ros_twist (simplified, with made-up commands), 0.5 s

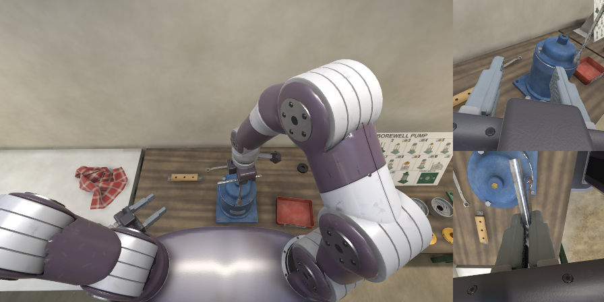R 321 -53 420, 0 0 -100, -98 -20 0, 9. L 266 234 345, 70 -69 -17, -70 -71 -1, 56. Base. Camera 11 1 1062, 55 -1 -84, -1 -100 0

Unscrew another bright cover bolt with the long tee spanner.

right_twist: {linear: {x: 0.000, y: -0.001, z: 0.019}, angular: {x: 0.00, y: 0.00, z: 0.00}}
right_gripper: {position: 0.000}
left_twist: {linear: {x: 0.000, y: 0.000, z: 0.000}, angular: {x: 0.00, y: 0.00, z: 0.00}}
left_gripper: {position: 0.056}
cmd_vel: {linear: {x: 0.000, y: 0.000}, angular: {z: 0.000}}
